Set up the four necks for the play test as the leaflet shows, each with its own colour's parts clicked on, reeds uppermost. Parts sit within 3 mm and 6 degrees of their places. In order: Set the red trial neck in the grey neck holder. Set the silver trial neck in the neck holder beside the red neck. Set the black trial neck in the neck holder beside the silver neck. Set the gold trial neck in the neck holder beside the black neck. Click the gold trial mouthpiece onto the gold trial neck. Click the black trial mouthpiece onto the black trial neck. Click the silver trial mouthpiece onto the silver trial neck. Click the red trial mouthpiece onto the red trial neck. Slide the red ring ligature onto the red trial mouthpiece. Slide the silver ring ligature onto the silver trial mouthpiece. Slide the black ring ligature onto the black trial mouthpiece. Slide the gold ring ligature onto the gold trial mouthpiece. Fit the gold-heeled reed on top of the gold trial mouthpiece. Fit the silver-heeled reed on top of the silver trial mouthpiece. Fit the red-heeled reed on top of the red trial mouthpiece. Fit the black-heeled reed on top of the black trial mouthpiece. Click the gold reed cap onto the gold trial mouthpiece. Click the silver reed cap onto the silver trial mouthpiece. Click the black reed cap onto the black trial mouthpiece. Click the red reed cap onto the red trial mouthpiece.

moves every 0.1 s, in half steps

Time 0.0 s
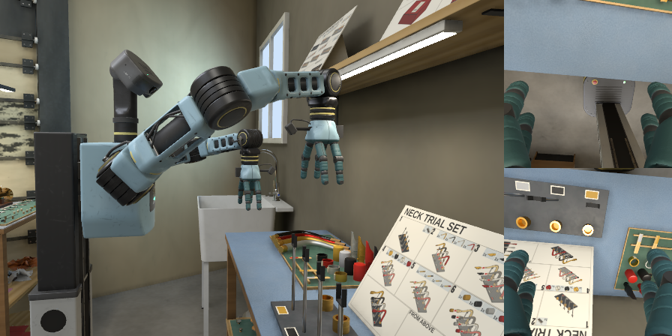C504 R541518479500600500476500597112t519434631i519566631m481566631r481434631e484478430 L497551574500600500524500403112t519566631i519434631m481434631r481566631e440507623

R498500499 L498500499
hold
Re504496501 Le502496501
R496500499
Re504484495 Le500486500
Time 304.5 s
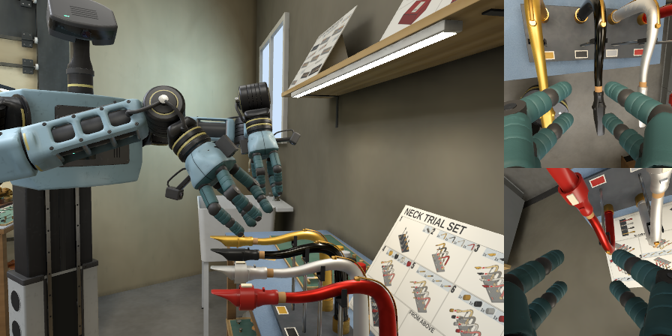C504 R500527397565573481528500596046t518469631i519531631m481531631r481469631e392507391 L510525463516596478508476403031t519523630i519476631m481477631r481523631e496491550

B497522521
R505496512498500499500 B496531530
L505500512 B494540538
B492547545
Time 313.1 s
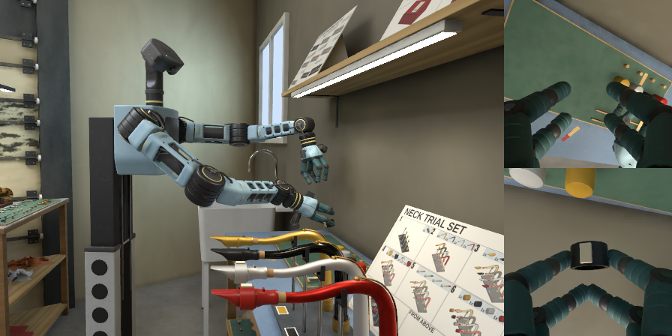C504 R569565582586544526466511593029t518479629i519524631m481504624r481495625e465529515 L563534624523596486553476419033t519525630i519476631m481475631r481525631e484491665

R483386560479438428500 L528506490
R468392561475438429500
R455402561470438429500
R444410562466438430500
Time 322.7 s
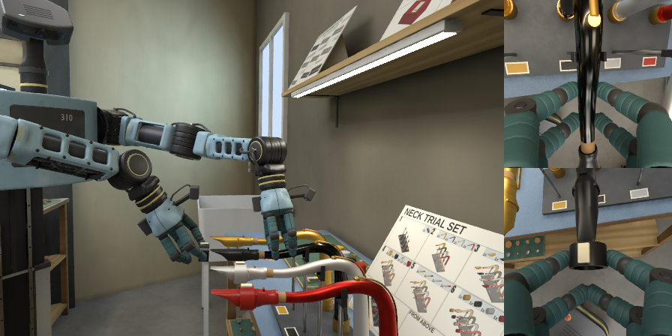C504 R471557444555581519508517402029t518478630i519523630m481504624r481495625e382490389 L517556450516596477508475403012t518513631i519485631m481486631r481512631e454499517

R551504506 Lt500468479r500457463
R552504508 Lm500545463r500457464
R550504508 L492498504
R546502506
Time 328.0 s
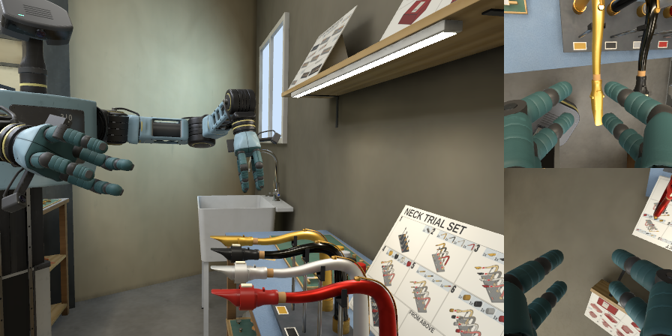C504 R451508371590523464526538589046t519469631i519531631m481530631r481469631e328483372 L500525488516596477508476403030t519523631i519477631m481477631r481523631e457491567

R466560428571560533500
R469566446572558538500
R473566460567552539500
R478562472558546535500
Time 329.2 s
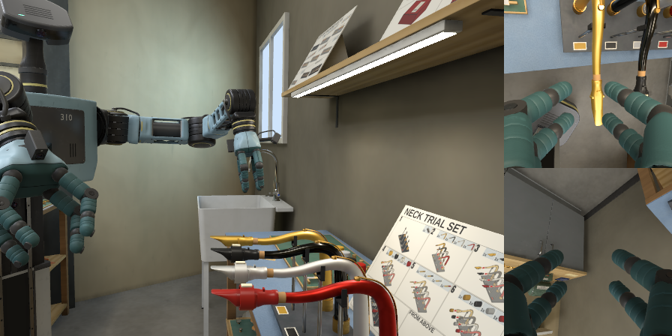C504 R443526357553573457563500578046t519469631i519531631m481530631r481469631e338477373 L500525488516596477508476403030t519523631i519477631m481477631r481523631e457491567

R501502503 L500500500
hold
L500498500
hold
L499498502
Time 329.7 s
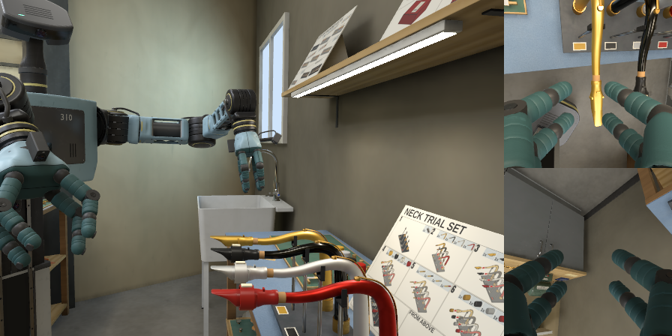C504 R444527357553573457562500578046t519469631i519531631m481530631r481469631e338477373 L500525488515596477508476403030t519523631i519477631m481477631r481523631e457491566

hold
hold
B501504503
B504511509
B507521517
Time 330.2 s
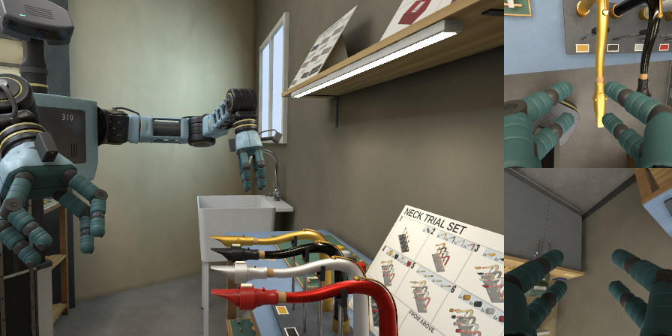C504 R446527359554573458562500579046t519469631i519531631m481530631r481469631e341477374 L501525490516596478509476403030t519523631i519477631m481477631r481523631e458491569

B510530524
L507504511 B512538530
B514545536
R499498504 B515552542
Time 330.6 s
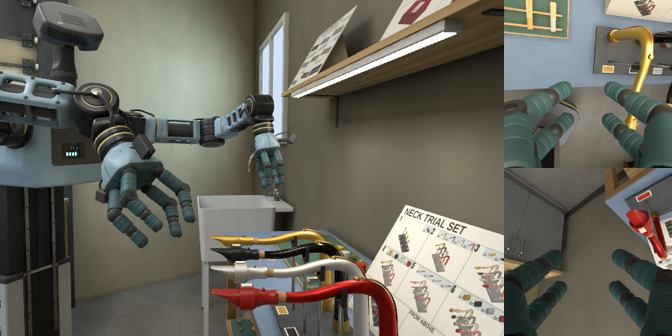C504 R474527384557573464553500585046t519469631i519531631m481530631r481469631e364477385 L516525520518596479519476405030t519523631i519477631m481477631r481523631e463491589

B517558546
B518562549
B519565552
B519568554
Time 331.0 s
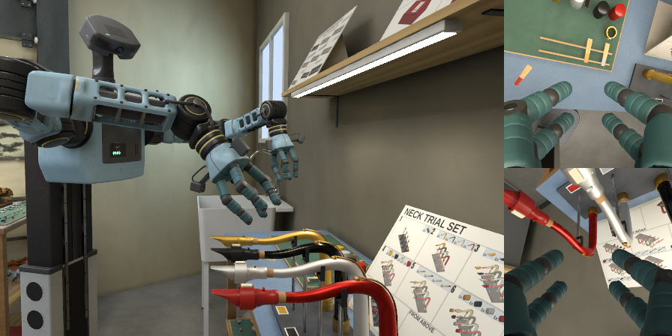C504 R508527424562573472540500592046t519469631i519531631m481530631r481469631e398477408 L530525564521596482532476409030t519523631i519477631m481477631r481523631e467491624

B520569555
B519568554
B519566553
B518564551
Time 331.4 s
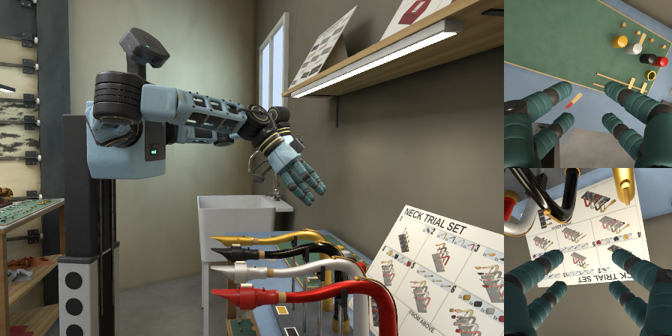C504 R535527467565573481527500596046t519469631i519531631m481530631r481469631e432477440 L537525609523596485545476414030t519523631i519477631m481477631r481523631e466491664

B517560548
B516554543
B514547538
B512540533
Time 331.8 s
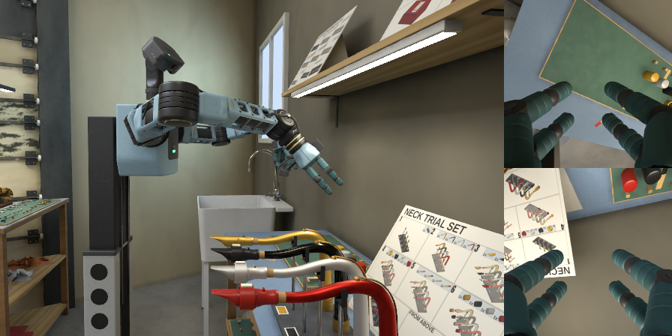C504 R556527514567573490513501599046t519469631i519531631m481530631r481469631e456477469 L537526655525596488557475421030t519523631i519477631m481477631r481523631e460491696

B510532526
B508524519
B505515512
hold
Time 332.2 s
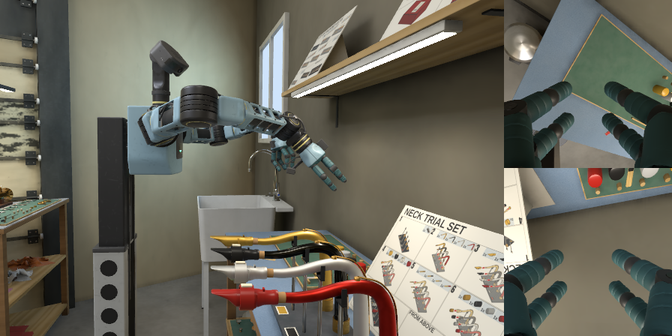C504 R562527531568573494508501600046t519469631i519531631m481530631r481469631e466478484 L536525671526596489560475424030t519523631i519477631m481477631r481523631e456491710

hold
hold
hold
R499498504
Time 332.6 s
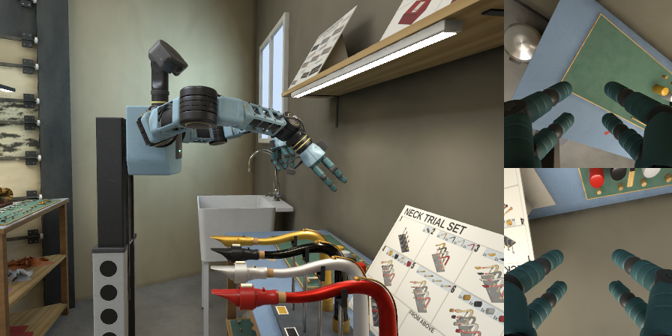C504 R562527529568573494508500600046t519469631i519531631m481530631r481469631e466477484 L536525669526596490561476424030t519523631i519477631m481477631r481523631e456491711

hold
hold
hold
hold
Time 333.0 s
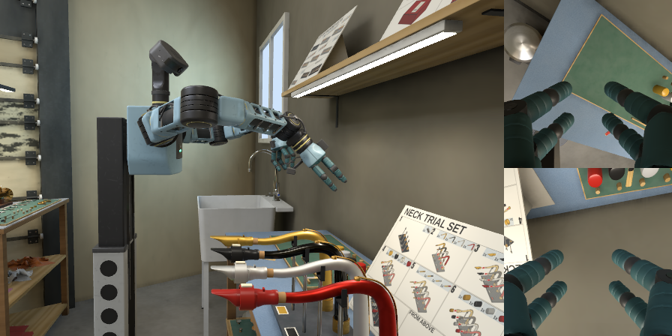C504 R562527530568573494508500600046t519469631i519531631m481530631r481469631e466477484 L536525670526596490561476424030t519523631i519477631m481477631r481523631e456491711

hold
hold
hold
hold
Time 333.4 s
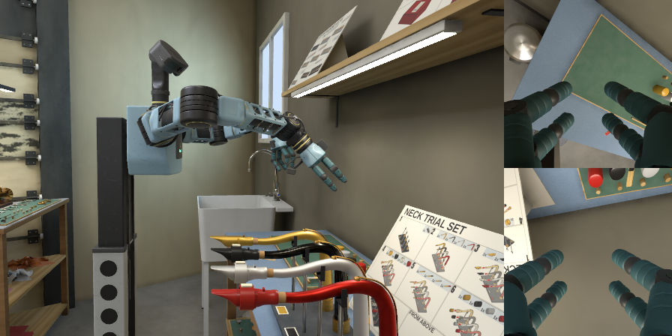C504 R562527530568573494508500600046t519469631i519531631m481530631r481469631e466477484 L536525670526596490561476424030t519523631i519477631m481477631r481523631e456491711

R493534508
R491570514
R492612512
R496636507
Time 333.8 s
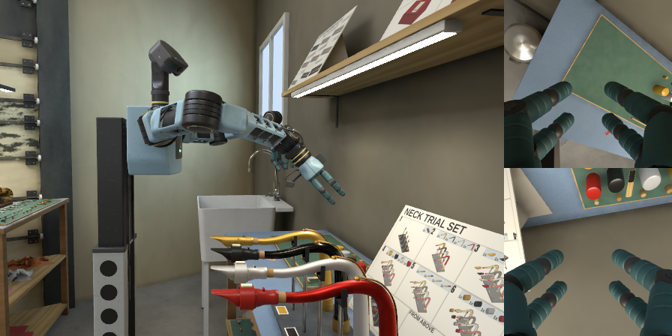C504 R561540532568573494508500600046t519469631i519531631m481530631r481469631e468480485 L536525670526596490561476424030t519523631i519477631m481477631r481523631e456491711

R495650503e529540520
R496656501
R496656499
R494654500
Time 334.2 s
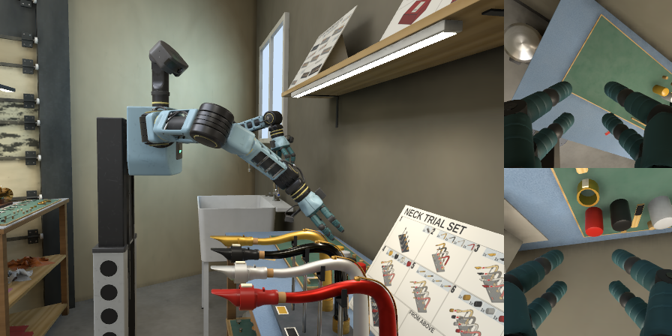C504 R561567532568573494508500600046t519469631i519531631m481530631r481469631e473488489 L536525670526596490561476424030t519523631i519477631m481477631r481523631e456491711

R494638500
R494616500
R496574501
R496536501
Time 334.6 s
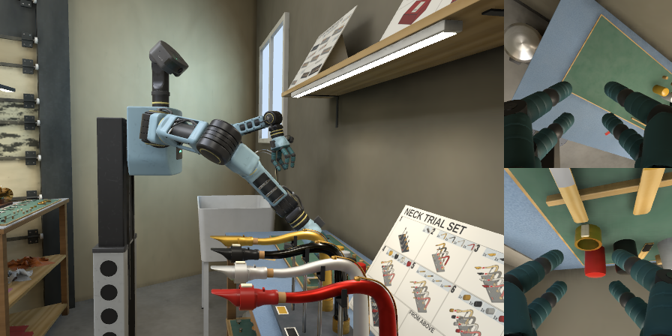C504 R561584532568573494508500600046t519469631i519531631m481530631r481469631e477498494 L536525670526596490561476424030t519523631i519477631m481477631r481523631e456491711

hold
R498500499
hold
R500500500
R511510499
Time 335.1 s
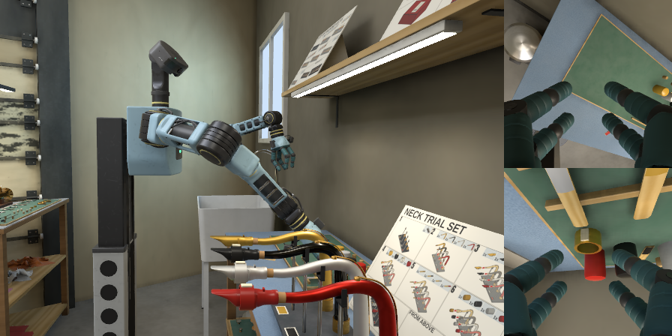C504 R561586532568573494508500600046t519469631i519531631m481530631r481469631e478499494 L536525670526596490561476424030t519523631i519477631m481477631r481523631e456491711

R524524497e519510527
R532534498e524518537
R535536496e526522542
R532534498
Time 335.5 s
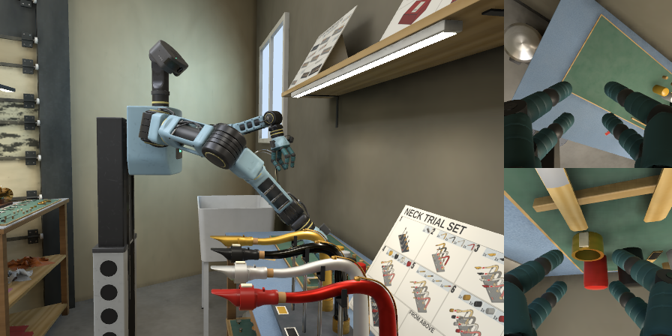C504 R566591532568573494508500600046t519469631i519531631m481530631r481469631e481502499 L536525670526596490561476424030t519523631i519477631m481477631r481523631e456491711

R526528498t500505500i500495500m500496500r500505500
R515516499
Rt500505500i500495500m500495500r500505500
Rt500505500i500495500m500496500r500505500
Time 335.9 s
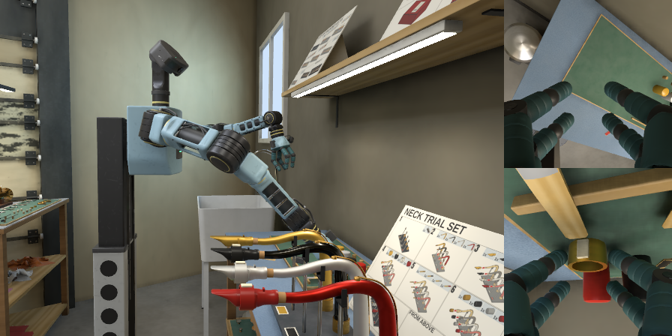C504 R570595531568573494508500600039t519473631i519528631m481528631r481473631e483505503 L536525670526596490561476424030t519523631i519477631m481477631r481523631e456491711

Rt500505499i500491498m500492499r500509498
Rt500518494i500472489m500473490r500528489
Rt500529487i500458477m500459478r500541477
Rt500539476i500447457m500453460r500547460
